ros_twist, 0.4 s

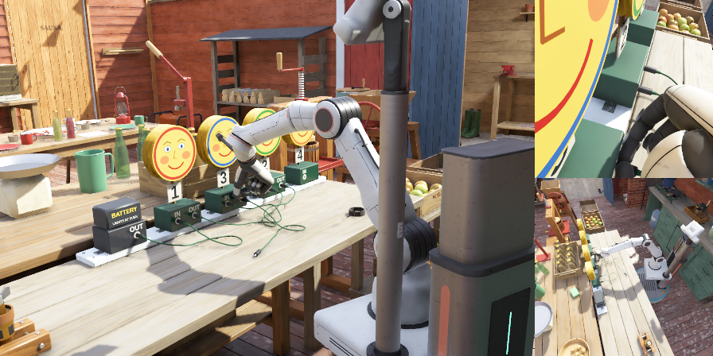R 806 55 53, 34 23 -91, 27 -95 -14, 0, tips 24 56 153, 28 74 154, 9 66 83, -14 62 75, -33 62 67. Base. Camera -825 866 609, 84 -47 -26, -50 -87 -3

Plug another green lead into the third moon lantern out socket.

twist: {linear: {x: -0.011, y: -0.005, z: 0.008}, angular: {x: 0.00, y: 0.00, z: 0.00}}
gripper: {position: 0.000}
thumb: {thumb_x: 0.000, thumb_y: -0.014, thumb_z: 0.004}
index: {index_x: -0.003, index_y: 0.015, index_z: 0.005}
middle: {middle_x: 0.000, middle_y: -0.007, middle_z: 0.029}
ring: {ring_x: 0.001, ring_y: -0.015, ring_z: 0.019}
little: {little_x: 0.008, little_y: -0.012, little_z: 0.023}
cmd_vel: {linear: {x: 0.000, y: 0.000}, angular: {z: 0.000}}
